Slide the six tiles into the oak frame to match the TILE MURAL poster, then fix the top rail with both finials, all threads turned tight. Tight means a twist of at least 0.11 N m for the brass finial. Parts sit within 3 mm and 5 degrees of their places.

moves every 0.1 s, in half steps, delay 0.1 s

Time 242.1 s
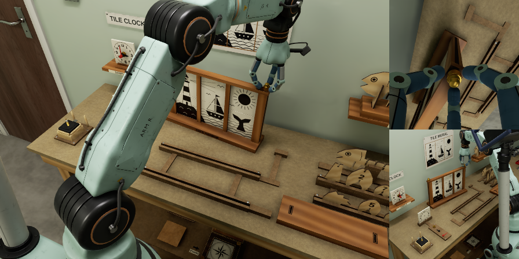C542 R556626438500600501446500416029t500477646i519511646m480511646e493557378

R500502500500466500500
R500502500500446500500
R500500500500426500500
R500500500502408499500
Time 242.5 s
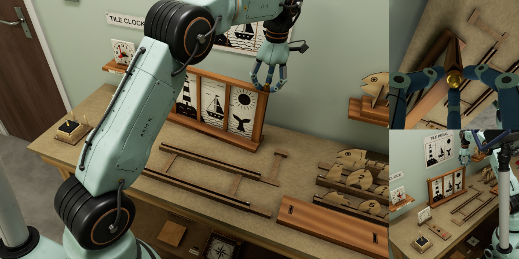C542 R556626438500600500475500403029t500477646i519511646m480511647e493558378

R500500500502398499500
R500500500500398500500
R500500500500396500500
R500500500502396499500
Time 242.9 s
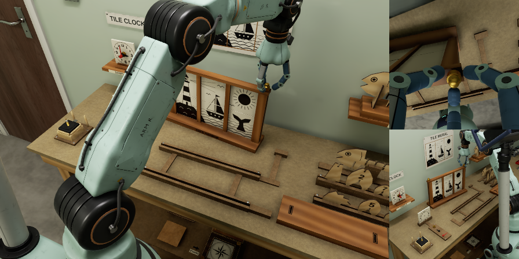C542 R556626438500600500548500412029t500477646i519511646m480511647e493558378

R500498500502396499500
R500500500500396500500
R500502500500396500500
R500500500500394500500
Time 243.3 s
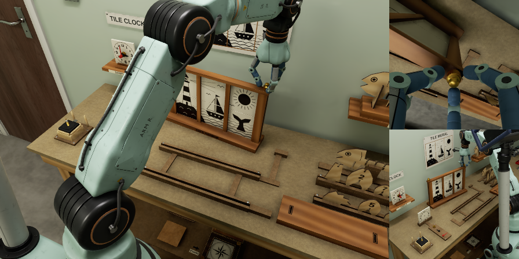C542 R556626438500600500596500472029t500477646i519511646m480511647e493557378

R500498500502396499500
R500500500502396499500
R500500500500396500500
R500500500499396498500
